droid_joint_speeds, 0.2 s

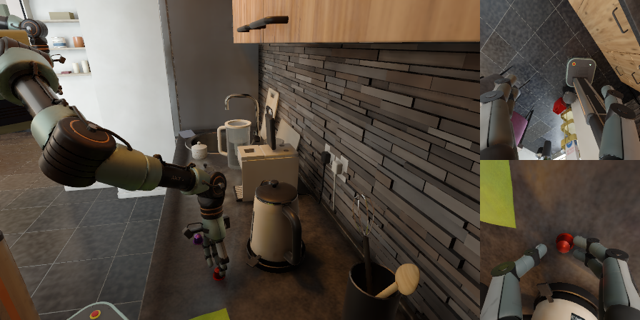R joints -28 65 86 56 -68 -64, 268 -619 40, -14 -18 -97, 41 89 -22, 40, tips 0 -29 145, 12 28 146, -12 28 146. L joints 12 120 139 -60 77 -48, 313 325 439, 0 0 -100, 0 -100 0, 126, tips 0 75 145, 12 -74 147, -12 -74 147. Torso joints 868. Camera -149 -1027 605, 73 56 -40, 60 -80 -2

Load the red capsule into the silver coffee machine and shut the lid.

[0.19, -0.25, -0.16, -0.21, -0.07, -0.16, 0.71, 0.000, 0.000, 0.000, 0.000, 0.000, 0.000, 0.000, 0.000, 0.000, 0.01, -0.01, 0.00, 0.00, 0.01, 0.01, 0.00, 0.000, 0.000, 0.000, 0.000, 0.000, 0.000, 0.000, 0.000, 0.000, 0.000]
